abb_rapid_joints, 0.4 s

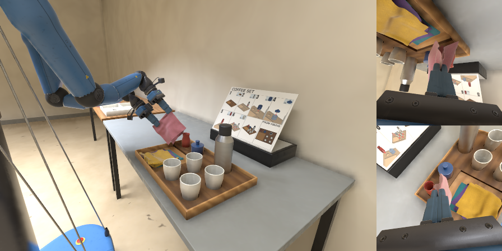R joints -37 23 82 -44 -96 -105, 581 -29 1029, 48 -50 -72, -72 -70 0, 2. L joints -13 -1 99 28 -58 -40, 535 18 951, 52 -53 -67, 72 69 1, 2. Torso joints 798. Base. Camera 172 -850 1233, 52 80 -30, 84 -54 2
T_ROB_R: MoveAbsJ [-37.2,23.3,81.5,-44.1,-96.1,-105.3], vmax, fine, tool0;
T_ROB_R: g_MoveTo 2.2;
T_ROB_L: MoveAbsJ [-13.2,-1.2,98.5,28.0,-57.8,-39.6], vmax, fine, tool0;
T_ROB_L: g_MoveTo 2.0;
Set_torso [797.7];
Set_base [0.0,0.0,0.0];

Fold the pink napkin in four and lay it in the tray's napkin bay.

T_ROB_R: MoveAbsJ [-37.1,22.9,78.1,-43.8,-93.1,-102.7], vmax, fine, tool0;
T_ROB_R: g_MoveTo 0.8;
T_ROB_L: MoveAbsJ [-13.2,-1.0,94.0,29.2,-53.9,-42.0], vmax, fine, tool0;
T_ROB_L: g_MoveTo 0.0;
